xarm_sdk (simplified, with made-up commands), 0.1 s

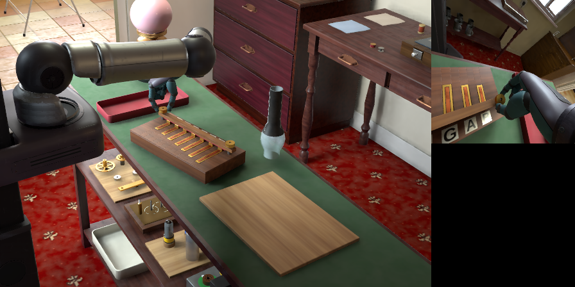R 500 291 83, 1 -2 -100, -85 53 -2, 10, tips 14 29 124, 16 64 125, 7 44 70, -10 40 62, -21 39 56. Base. Camera -311 -1161 940, 49 71 -51, 83 -56 2
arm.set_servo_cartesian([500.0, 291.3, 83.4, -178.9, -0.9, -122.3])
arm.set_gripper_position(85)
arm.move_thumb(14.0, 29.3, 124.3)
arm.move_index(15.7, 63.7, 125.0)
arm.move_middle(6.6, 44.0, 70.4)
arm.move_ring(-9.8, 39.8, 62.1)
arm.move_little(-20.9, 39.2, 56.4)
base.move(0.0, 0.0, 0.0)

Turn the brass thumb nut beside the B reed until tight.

arm.set_servo_cartesian([497.2, 291.9, 84.5, -179.6, -0.6, -151.8])
arm.set_gripper_position(0)
arm.move_thumb(17.0, 43.3, 120.3)
arm.move_index(17.7, 51.7, 120.9)
arm.move_middle(6.6, 44.0, 67.4)
arm.move_ring(-9.8, 39.8, 59.1)
arm.move_little(-20.0, 39.1, 54.4)
base.move(-0.1, 0.1, 0.0)
